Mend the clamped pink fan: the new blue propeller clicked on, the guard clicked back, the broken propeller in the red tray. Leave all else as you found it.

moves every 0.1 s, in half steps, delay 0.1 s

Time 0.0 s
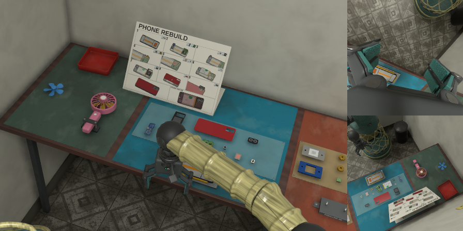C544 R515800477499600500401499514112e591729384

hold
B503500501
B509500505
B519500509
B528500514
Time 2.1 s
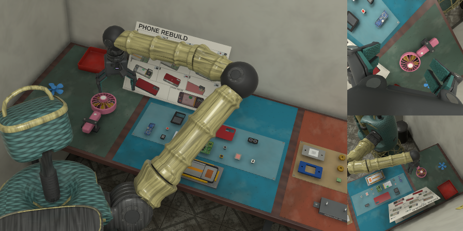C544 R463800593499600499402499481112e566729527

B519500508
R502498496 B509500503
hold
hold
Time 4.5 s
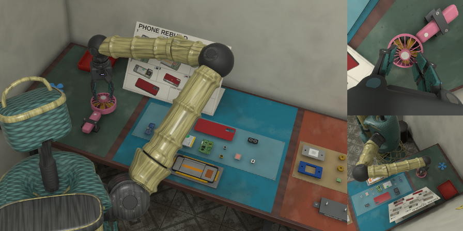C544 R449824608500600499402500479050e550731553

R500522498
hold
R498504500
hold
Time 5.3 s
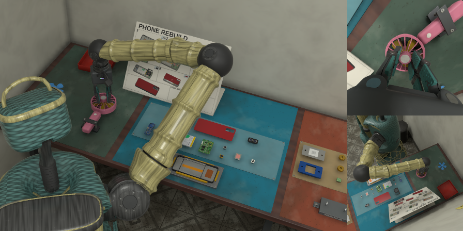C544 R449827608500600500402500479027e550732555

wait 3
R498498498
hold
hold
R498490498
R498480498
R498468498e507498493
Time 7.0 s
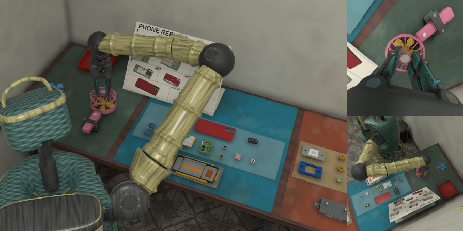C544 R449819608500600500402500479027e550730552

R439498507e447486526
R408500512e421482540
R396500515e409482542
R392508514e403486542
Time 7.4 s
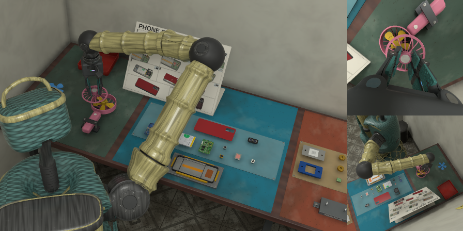C544 R437819610501600499402501479027e540727557

R398524513e409496540
R429550508e431510539
R461572506e460520534
R486568502e481522526
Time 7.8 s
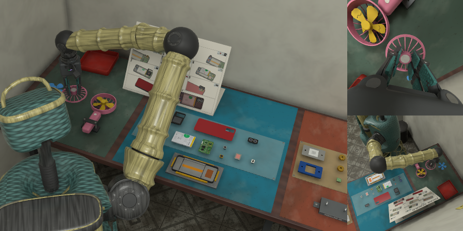C544 R417824613501600499402501479027e520726566

R498552500
R500534498
R500522500
R500512500
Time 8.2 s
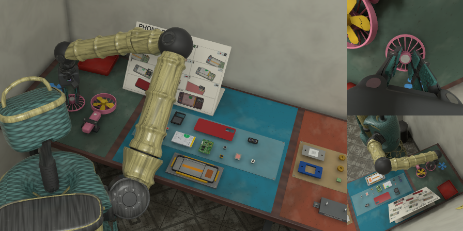C544 R415836613500600499402500479027e517730570

hold
hold
hold
R500502500500500500525
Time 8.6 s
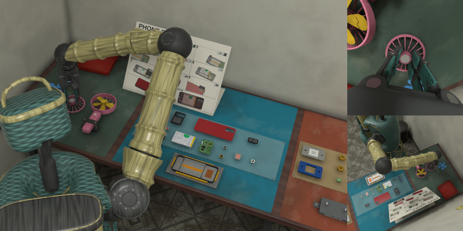C544 R415838613500600500402500479027e517730571

hold
hold
hold
R500494500
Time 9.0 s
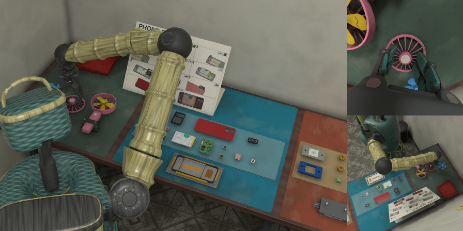C544 R415838613500600500402500479052e517730571

R500474500
R504452498500500500489e514488485
R519430496e533484473
R541426494e550482465
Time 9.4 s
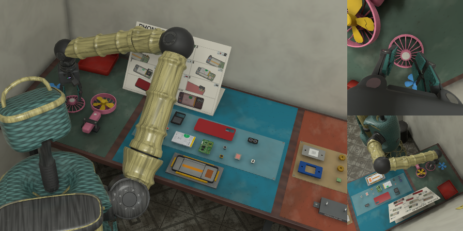C544 R416831613500600500402500479040e518729569

R567444491e571488459
R586472487e585500461
R598492485e591512460
R598502487e589518461
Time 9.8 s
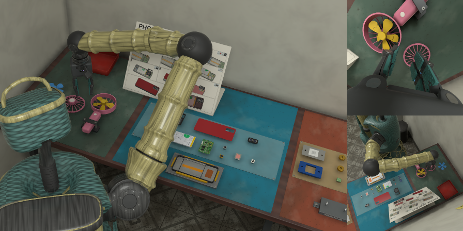C544 R432821610500600500402500479041e533727561

R584516487e576522470
R566528489e556522480
R537538494e529518495
R514538500e507514507
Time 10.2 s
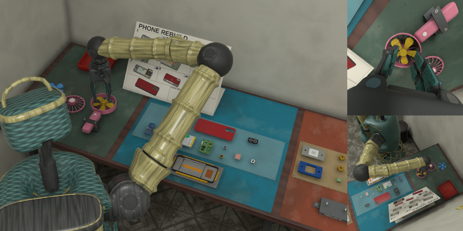C544 R448825608500600500402500479041e549731554

R500534500
R498526500
R500512500
R500504500
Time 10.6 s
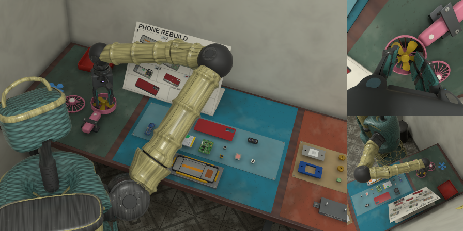C544 R449832608500600499402500479041e550734555

hold
R500500500500500500460
hold
hold
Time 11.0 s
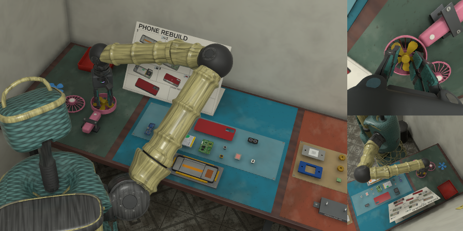C544 R449832608500600499402500479025e550734556

hold
R500498500
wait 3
R500488500
R500480500
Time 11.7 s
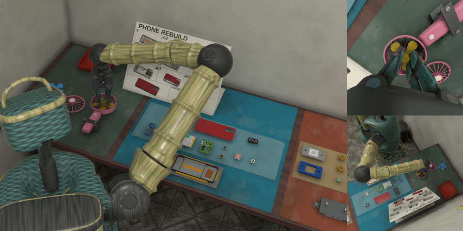C544 R449832608500600499402500479018e550734556

R500468500
R500458498
R500470498e505496492
R500476500
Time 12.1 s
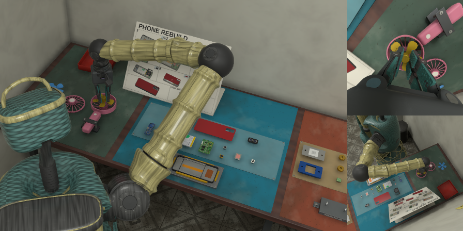C544 R449826608500600500402500479018e550732554

R500484500
hold
R498500500
hold
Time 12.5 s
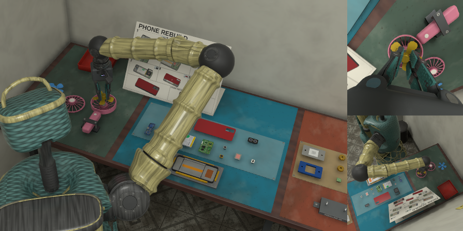C544 R449823608500600500402500479018e551731553

R498496502
R494482519
R489470543
R482476572e465502528
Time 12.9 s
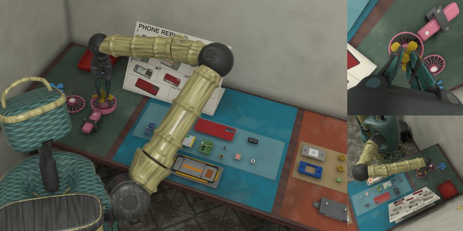C544 R449821611500600499402500479018e550731553

R475490598e451512545
R472502610e442516552
R472504610e440516552
R472502608e438518550
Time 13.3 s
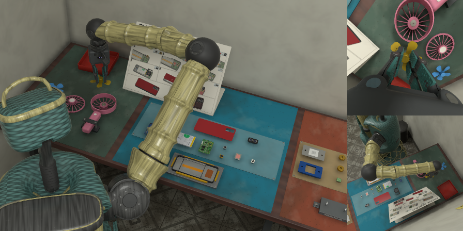C544 R444819632500600498402500479018e540733562

R472504610e434522549
R472504610e432528549
R472504610e430530549
R472502610e426534548
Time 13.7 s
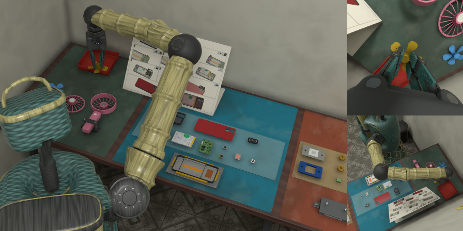C544 R438820655500600498402500479018e525738573

R472504608e423538546
R475504598e425540540
R479502584e432536535
R483500563
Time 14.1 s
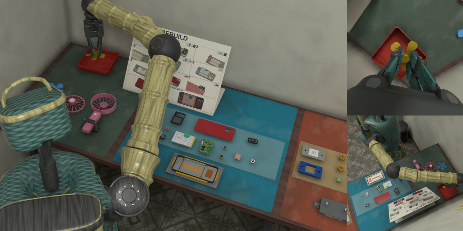C544 R434821675500600498402500479018e509746583

R488500541
R494500519502500500500
hold
hold
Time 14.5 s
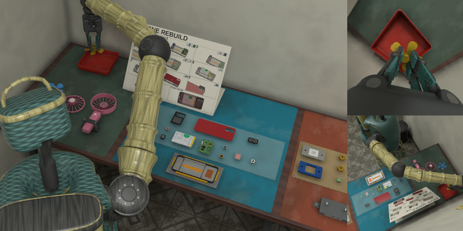C544 R431821685500600499402500479018e500751587

hold
R509520495
R515542492
R517558490
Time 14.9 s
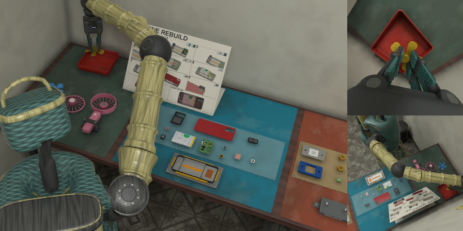C544 R432824685501600500402500479018e501751587

R513558491e524520505
R507548495e517522506
R502534498
R498524500
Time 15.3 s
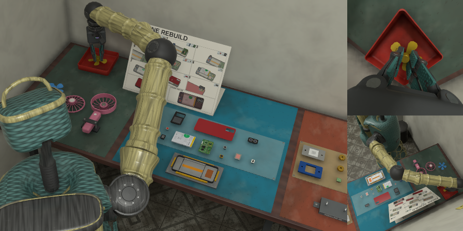C544 R435835683500600500402500479018e505754588

R498518500
R500510500
hold
hold
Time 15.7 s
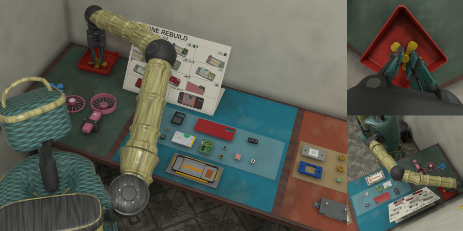C544 R435839683500600500402500479018e505756589

hold
hold
R500498498500500500525
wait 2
R498500500
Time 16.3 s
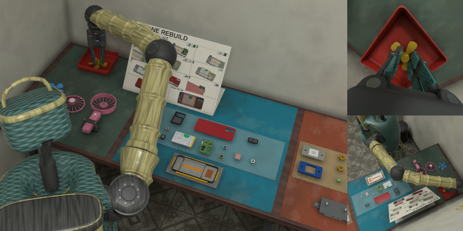C544 R435838683500600500402500479034e505756589

R498496500500500500513
R498472500
R496444496
R482424478e500466484
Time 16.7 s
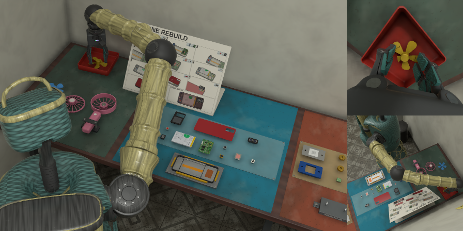C544 R435836683500600499402500479056e505755588

R466424460e498460480
R448448440e494458479
R432476426e490462481
R426494420e488468485
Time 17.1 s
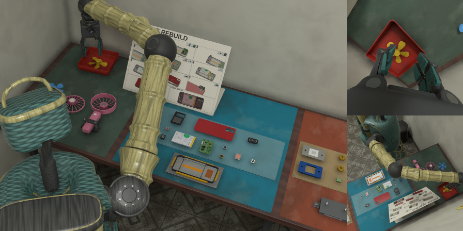C544 R428822676500600500402500479056e505746584

R426500420e486470484
R428502418e479472486
R426500418e475472485
R426500418e473476487
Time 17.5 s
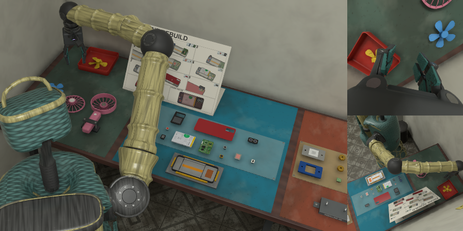C544 R412821658500600500402500479056e501739581

R428500420e471476489
R435504429e471480491
R446510440e473486493
R464518460e480496498
